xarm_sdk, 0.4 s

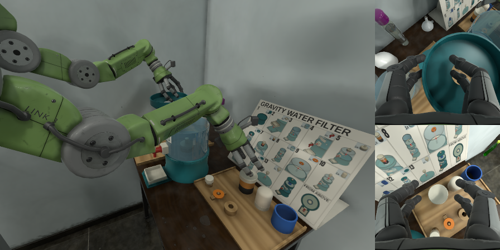R 612 -258 134, 44 -42 -79, -69 -72 0, 73, tips 18 -45 146, 18 44 147, -18 45 147, -18 -44 147. L 635 182 259, 32 -52 -79, -85 -52 0, 45, tips 18 30 147, 18 -30 147, -18 -34 147, -18 36 147. Base. Camera 160 -473 471, 58 70 -42, 77 -64 1
right.set_servo_cartesian([612.2, -258.2, 133.9, 180.0, -37.9, -43.6])
right.set_gripper_position(492)
right.move_thumb(18.4, -44.6, 146.4)
right.move_index(18.4, 44.4, 146.8)
right.move_middle(-18.4, 44.8, 146.7)
right.move_ring(-18.4, -44.4, 146.6)
left.set_servo_cartesian([634.6, 181.8, 259.0, -179.6, -37.9, -58.9])
left.set_gripper_position(301)
left.move_thumb(18.5, 30.3, 146.9)
left.move_index(18.4, -30.4, 146.5)
left.move_middle(-18.4, -34.4, 146.9)
left.move_ring(-18.4, 36.0, 147.3)
base.move(0.0, 0.0, 0.0)

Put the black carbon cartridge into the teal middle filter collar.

right.set_servo_cartesian([612.2, -258.3, 134.2, 180.0, -37.9, -43.6])
right.set_gripper_position(497)
right.move_thumb(18.4, -45.5, 146.3)
right.move_index(18.4, 45.5, 146.7)
right.move_middle(-18.4, 45.4, 146.6)
right.move_ring(-18.4, -44.0, 146.5)
left.set_servo_cartesian([632.7, 182.2, 259.8, -181.3, -37.3, -57.4])
left.set_gripper_position(203)
left.move_thumb(18.5, 30.5, 147.0)
left.move_index(18.4, -26.3, 145.5)
left.move_middle(-18.4, 6.2, 131.9)
left.move_ring(-18.4, -6.3, 132.1)
base.move(0.1, -0.2, 0.0)
